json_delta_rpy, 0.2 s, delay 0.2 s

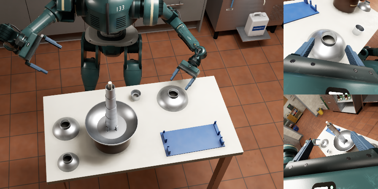R 517 -198 1291, 23 88 -42, 84 -40 -38, 110. L 239 392 825, 68 -55 -48, -62 -78 1, 90. Base. Camera 1576 140 2470, -60 2 -80, -2 100 4

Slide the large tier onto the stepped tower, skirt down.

{"left": {"position": {"x": 17.3, "y": -10.4, "z": -13.2}}}
